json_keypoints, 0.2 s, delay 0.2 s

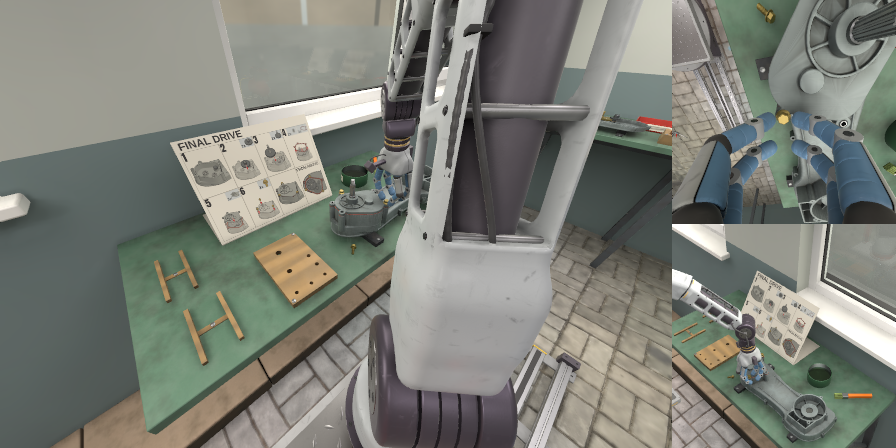R 632 -339 126, -1 -11 -99, 99 -13 0, 17, tips 18 -16 146, 18 17 146, -18 16 146, -18 -16 146. Base. Head -39 40. Camera 303 136 490, 59 -48 -64, -63 -77 0
{"arm": {"points": [633.6, -325.9, 245.8, 613.8, -336.1, 126.4, 650.6, -341.0, 126.5], "thumb": [18.5, -16.4, 146.4], "index": [18.4, 16.7, 146.1], "middle": [-18.4, 16.3, 146.4], "ring": [-18.4, -16.4, 146.4]}, "base": [0.0, 0.0, 0.000], "head": [-0.685, 0.699]}

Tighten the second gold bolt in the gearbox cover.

{"arm": {"points": [637.5, -324.3, 245.9, 632.9, -346.4, 126.5, 659.5, -320.3, 126.5], "thumb": [18.5, -16.5, 146.4], "index": [18.4, 16.2, 146.9], "middle": [-18.4, 16.6, 146.5], "ring": [-18.4, -16.3, 146.3]}, "base": [0.0, -0.2, 0.000]}
